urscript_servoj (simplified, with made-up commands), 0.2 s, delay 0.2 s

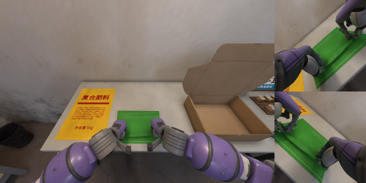R joints 36 44 -63 130 3 -78 63, 343 -92 847, 0 0 -100, 99 17 0, 2, tips 16 38 123, 23 53 127, 7 56 124, -10 41 59. L joints 20 32 -46 131 -2 -80 45, 335 75 847, 0 0 -100, -98 18 0, 3, tips 16 -39 123, 24 -57 126, 7 -57 125, -10 -41 59. Torso joints 491. Base. Head 0 46. Camera 134 0 1384, 70 0 -72, 0 -100 0
right: servoj([0.6332, 0.7666, -1.0970, 2.2742, 0.0563, -1.3624, 1.0927])
right: rq_move(251)
right: set_thumb([0.016, 0.038, 0.123])
right: set_index([0.023, 0.053, 0.127])
right: set_middle([0.007, 0.056, 0.124])
right: set_ring([-0.010, 0.041, 0.059])
left: servoj([0.3434, 0.5606, -0.7962, 2.2789, -0.0372, -1.3956, 0.7906])
left: rq_move(247)
left: set_thumb([0.016, -0.039, 0.123])
left: set_index([0.024, -0.057, 0.126])
left: set_middle([0.007, -0.057, 0.125])
left: set_ring([-0.010, -0.041, 0.059])
set_torso([0.491])
set_base([0.000, 0.000, 0.0000])
set_head([-0.0008, 0.8015])

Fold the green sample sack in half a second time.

right: servoj([0.6254, 0.7699, -1.0995, 2.2841, 0.0486, -1.3651, 1.0961])
right: rq_move(123)
right: set_thumb([0.015, 0.014, 0.125])
right: set_index([0.024, 0.078, 0.126])
right: set_middle([0.006, 0.079, 0.125])
right: set_ring([-0.010, 0.040, 0.066])
left: servoj([0.3339, 0.5634, -0.7992, 2.2882, -0.0451, -1.3965, 0.7934])
left: rq_move(125)
left: set_thumb([0.015, -0.014, 0.124])
left: set_index([0.024, -0.078, 0.125])
left: set_middle([0.007, -0.079, 0.125])
left: set_ring([-0.010, -0.040, 0.066])
